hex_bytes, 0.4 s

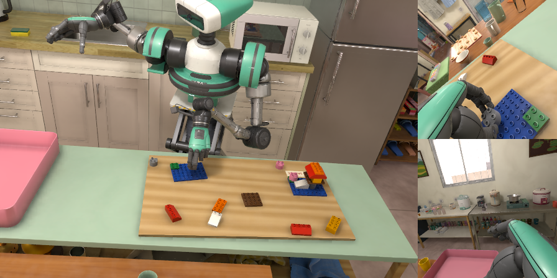R -452 452 1205, -27 63 -73, -96 -24 15, 96, tips 15 -12 123, 21 106 124, 4 106 125, -13 107 122, -28 104 102. L 17 811 1057, -2 100 -3, 1 3 100, 25, tips 15 -27 124, 24 -66 125, 6 -67 125, -10 -42 56, -22 -41 51. Base. Camera 1677, 5 55 83, 100 -10 0

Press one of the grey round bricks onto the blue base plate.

8008008008008008000008008008008008008008008008008008008008008008007E587689C7CD7CC7EAE54800800800800800800800800800800800800800800800800800800
